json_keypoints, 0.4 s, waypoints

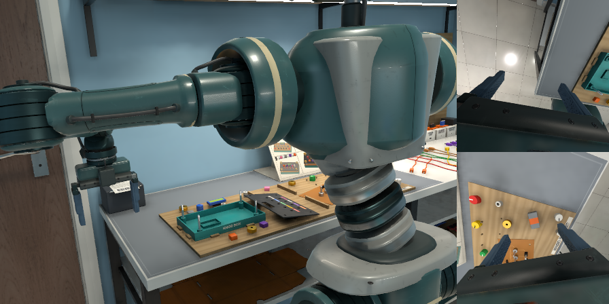R 378 -491 107, 0 0 -100, -88 -48 0, 97. L 360 407 123, 0 -1 -100, 0 -100 1, 110. Base. Camera -488 539 448, 86 -45 -24, -48 -88 -6
{"right": {"points": [378.2, -491.0, 226.5, 429.5, -462.8, 106.6, 327.3, -519.0, 106.4]}, "left": {"points": [360.7, 407.8, 243.0, 360.4, 341.9, 123.5, 360.4, 471.9, 122.6]}, "base": [0.0, 0.0, 0.000]}

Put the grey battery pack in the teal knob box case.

{"right": {"points": [378.0, -491.9, 174.5, 403.2, -478.5, 54.3, 351.7, -506.8, 54.7]}, "left": {"points": [360.4, 406.7, 243.2, 360.4, 341.7, 123.2, 360.4, 471.7, 123.2]}, "base": [0.3, 0.0, 0.000]}
